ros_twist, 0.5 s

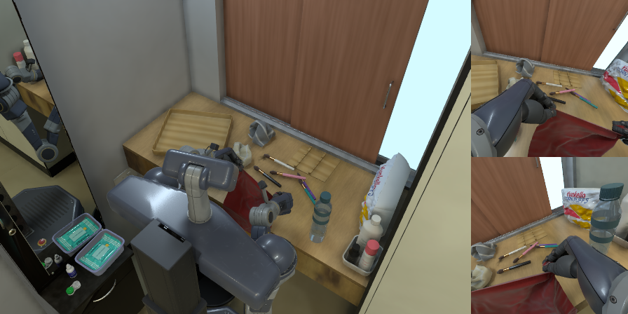R 463 6 953, 49 59 -64, 77 -64 0, 0, tips 16 43 126, 22 53 126, 5 49 126, -12 47 122, -28 49 110. L 481 198 979, 23 -71 -66, -95 -31 0, 0, tips 15 -40 125, 20 -51 126, 3 -48 126, -13 -47 122, -28 -49 110. Base. Camera -453 -498 2235, 55 43 -72, 60 -80 -1

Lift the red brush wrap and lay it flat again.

right_twist: {linear: {x: 0.068, y: -0.001, z: -0.064}, angular: {x: 0.00, y: 0.00, z: 0.00}}
right_gripper: {position: 0.000}
right_thumb: {thumb_x: 0.000, thumb_y: 0.000, thumb_z: 0.000}
right_index: {index_x: 0.000, index_y: 0.000, index_z: 0.000}
right_middle: {middle_x: 0.000, middle_y: 0.000, middle_z: 0.000}
right_ring: {ring_x: 0.000, ring_y: 0.000, ring_z: 0.000}
right_little: {little_x: 0.000, little_y: 0.000, little_z: 0.000}
left_twist: {linear: {x: 0.084, y: 0.000, z: -0.081}, angular: {x: 0.00, y: 0.00, z: 0.00}}
left_gripper: {position: 0.000}
left_thumb: {thumb_x: 0.000, thumb_y: 0.000, thumb_z: 0.000}
left_index: {index_x: 0.000, index_y: 0.000, index_z: 0.000}
left_middle: {middle_x: 0.000, middle_y: 0.000, middle_z: 0.000}
left_ring: {ring_x: 0.000, ring_y: 0.000, ring_z: 0.000}
left_little: {little_x: 0.000, little_y: 0.000, little_z: 0.000}
cmd_vel: {linear: {x: 0.000, y: 0.000}, angular: {z: 0.000}}
